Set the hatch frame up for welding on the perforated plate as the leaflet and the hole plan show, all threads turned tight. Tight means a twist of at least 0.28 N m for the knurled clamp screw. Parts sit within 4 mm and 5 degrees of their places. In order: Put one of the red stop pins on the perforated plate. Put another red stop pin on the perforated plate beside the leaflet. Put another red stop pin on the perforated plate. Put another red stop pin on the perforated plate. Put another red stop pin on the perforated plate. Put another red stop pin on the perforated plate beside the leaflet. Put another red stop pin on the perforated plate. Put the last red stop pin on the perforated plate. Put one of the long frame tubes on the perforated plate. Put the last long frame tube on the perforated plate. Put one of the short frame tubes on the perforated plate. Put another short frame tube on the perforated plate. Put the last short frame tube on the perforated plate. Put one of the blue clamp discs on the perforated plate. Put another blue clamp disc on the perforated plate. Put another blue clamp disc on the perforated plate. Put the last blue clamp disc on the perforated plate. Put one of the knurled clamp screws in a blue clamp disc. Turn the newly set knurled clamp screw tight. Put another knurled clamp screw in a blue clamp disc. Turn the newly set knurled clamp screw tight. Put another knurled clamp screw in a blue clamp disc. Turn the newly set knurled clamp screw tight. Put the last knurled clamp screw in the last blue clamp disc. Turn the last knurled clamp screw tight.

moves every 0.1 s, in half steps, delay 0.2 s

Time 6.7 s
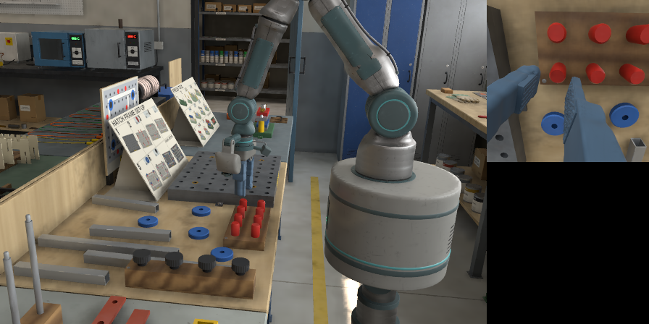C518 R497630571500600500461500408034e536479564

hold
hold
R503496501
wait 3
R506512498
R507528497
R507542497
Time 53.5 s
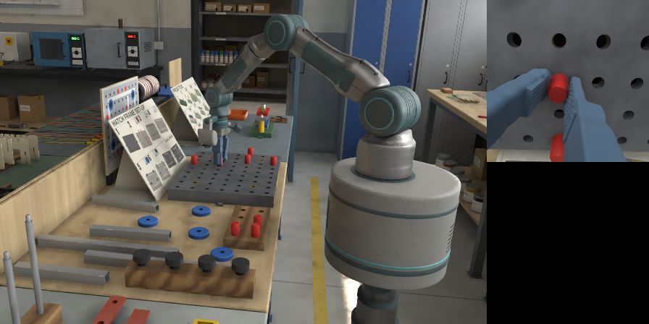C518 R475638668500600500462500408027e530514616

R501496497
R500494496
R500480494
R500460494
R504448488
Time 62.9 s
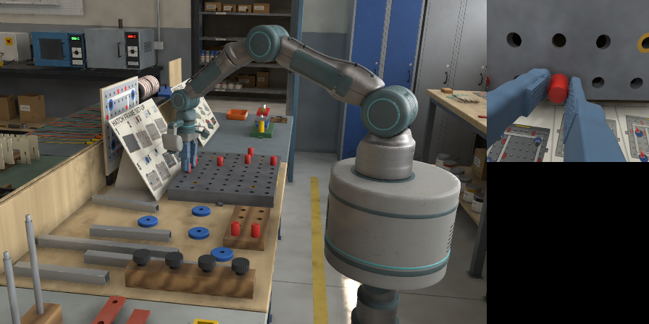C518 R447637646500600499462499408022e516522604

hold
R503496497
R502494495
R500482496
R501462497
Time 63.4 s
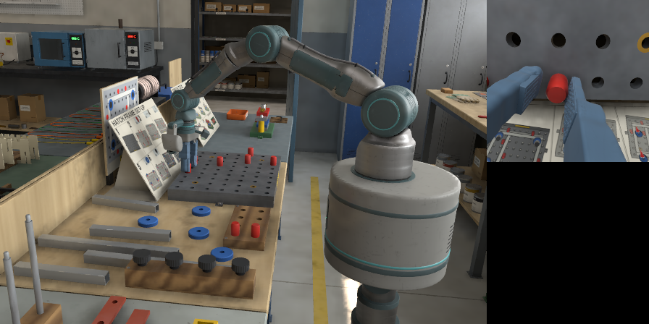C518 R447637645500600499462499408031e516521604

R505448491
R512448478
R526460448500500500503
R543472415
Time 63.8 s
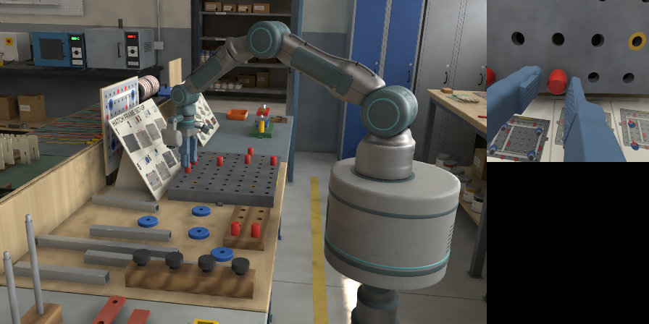C518 R448630644500600499462499408031e518515602

R558482388
R565490374
R567496369
R569498368
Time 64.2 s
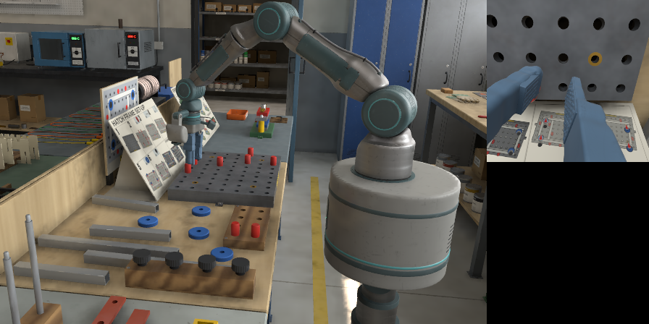C518 R456626627499600500462500408031e523499591

R569498368
R569498368499500498500
R567498369
R567498369
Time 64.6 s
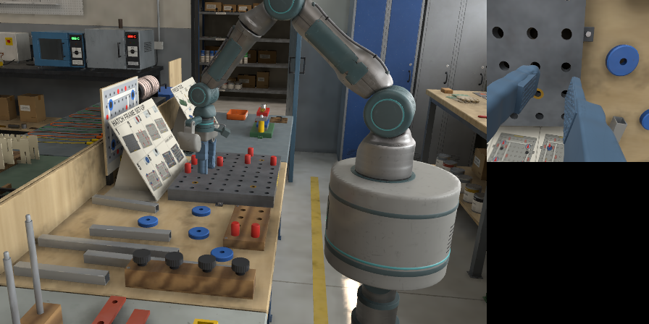C518 R469626601499600500462500408034e529488578

R569498368
R569498368
R569498368
R567498369
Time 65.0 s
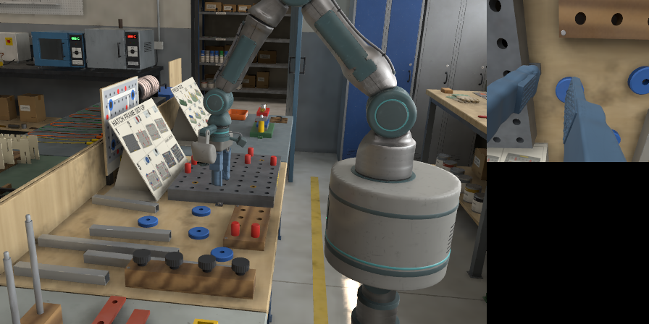C518 R481626578499600501462500408034e533482567

R567498369
R566500371
R563502379
R556504393
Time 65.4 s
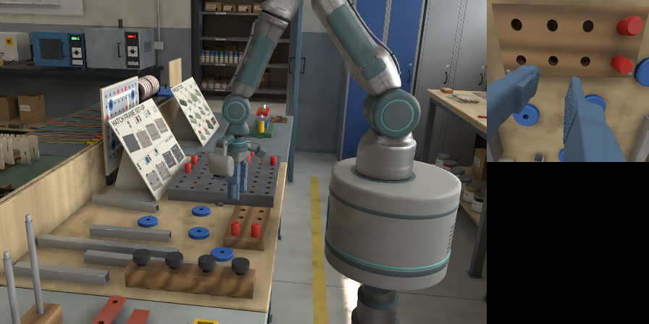C518 R496626549499600501462500408034e539476549

R541510421
R525516455
R510516483
R504508494
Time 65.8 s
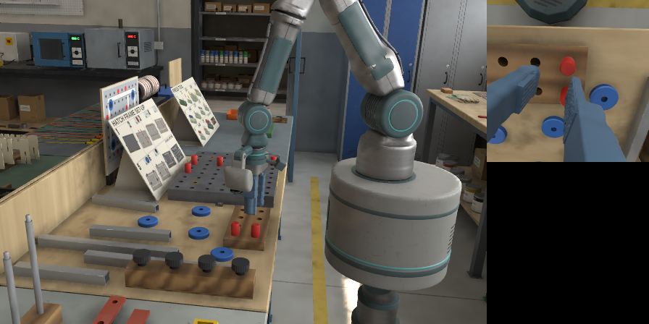C518 R505627531499600501462500408034e542475540

R501500497500500500500
R502498499
hold
R503500501
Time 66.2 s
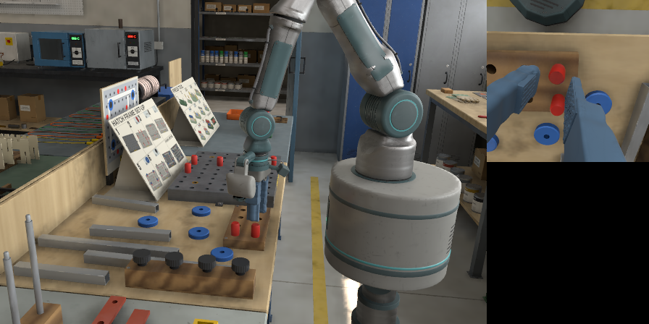C518 R506630528500600500462500408034e540477538

R503512501
R503528501
R503542501
R503546501
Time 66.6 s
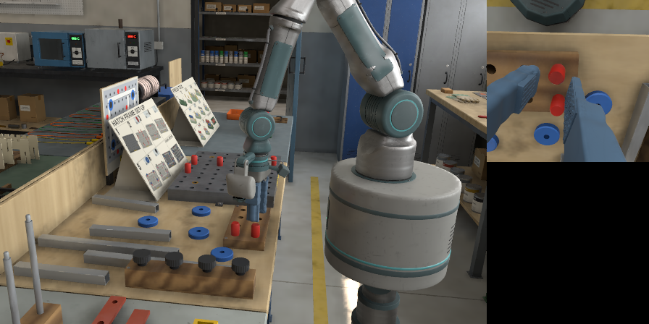C518 R506631528500600500462500408034e538479537

R503538503
R504526505499500503478
hold
R503502503
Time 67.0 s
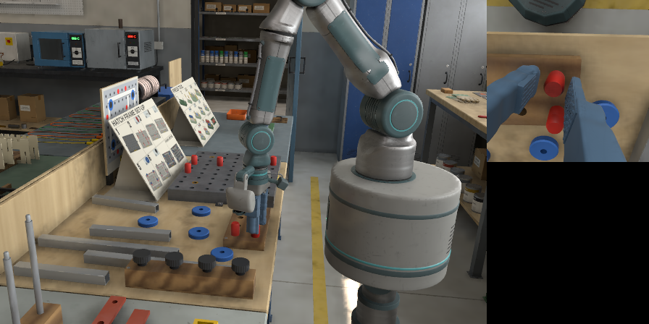C518 R506640528500600500462500408034e531485535

R503498501500500500500
hold
hold
R502494499
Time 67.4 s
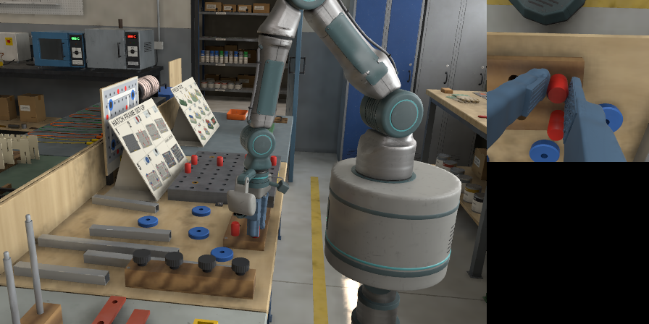C518 R507641529500600500462500408022e531485535

R502474499
R500448500
R502418506
R505404517
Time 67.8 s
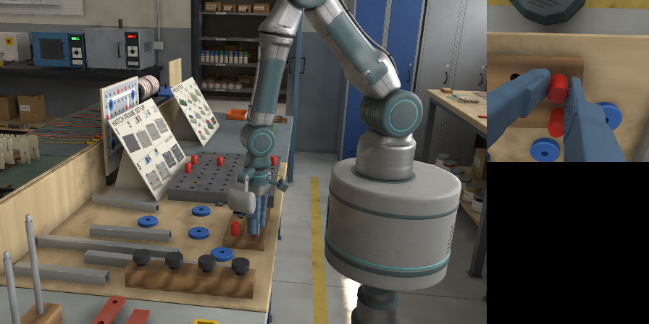C518 R507637529500600500462500408022e534482536

R510406552
R513422585
R517450616
R520474634
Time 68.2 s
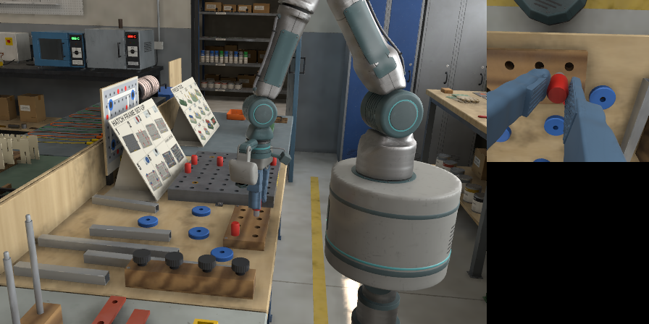C518 R508620538499600499462499408022e550470546

R522490644
R524494648
R524498650
R525500650
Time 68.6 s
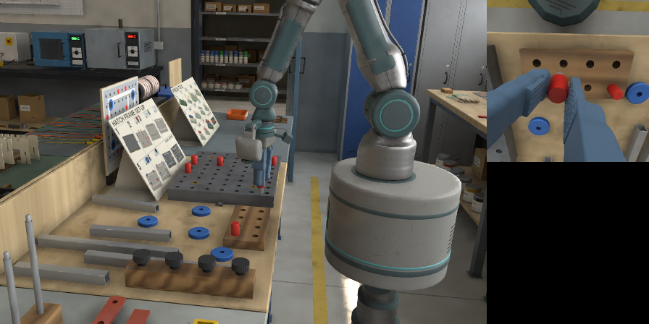C518 R511616565499600498462498408022e555467560

R525500650
R525498650
R524502648
R522510644
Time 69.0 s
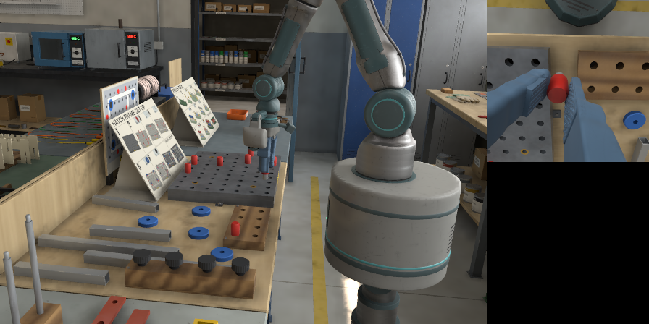C518 R516616594499600499462498408022e557468575

R520532628
R517552605
R509560565
R506554530
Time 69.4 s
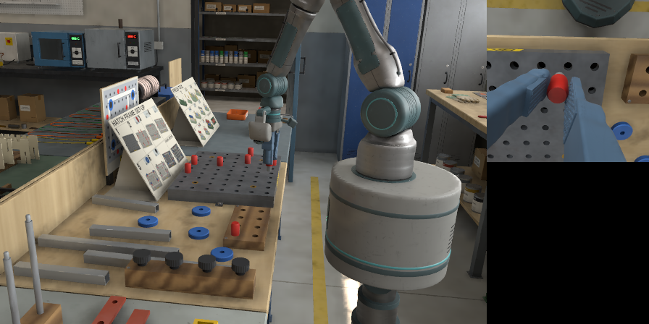C518 R520622620499600499462499408022e555474590

R502532506
hold
hold
hold
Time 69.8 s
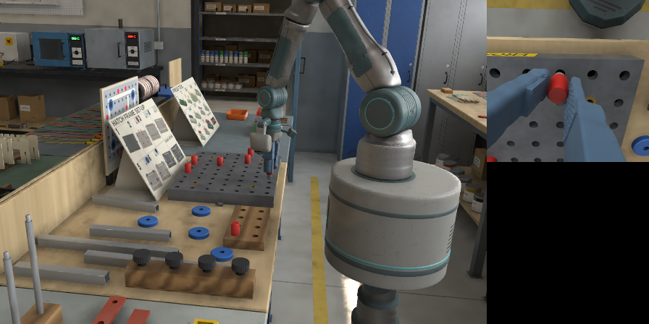C518 R520630624500600500462500408022e551479596

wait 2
R500508500
R500520500
R502526499
R501524497
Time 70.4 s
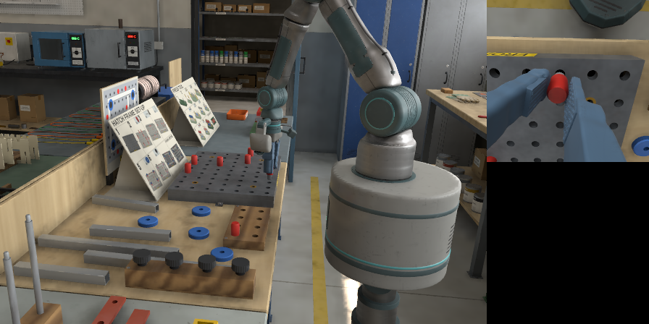C518 R520631624500600500462500408022e550481598

R501522497
R501522497
R501514497
hold
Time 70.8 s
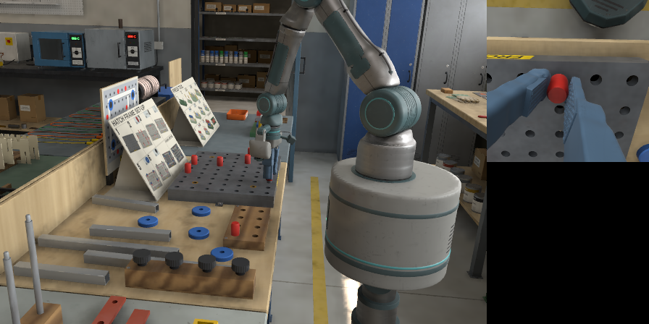C518 R520636624500600500462500408022e547483600

hold
R501500497500500500510
R501500497500500500509
hold
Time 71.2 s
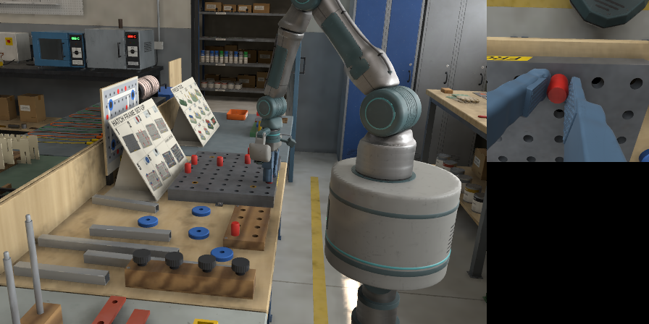C518 R520638624500600500462500408022e546485601

hold
hold
R500494496
R500482496
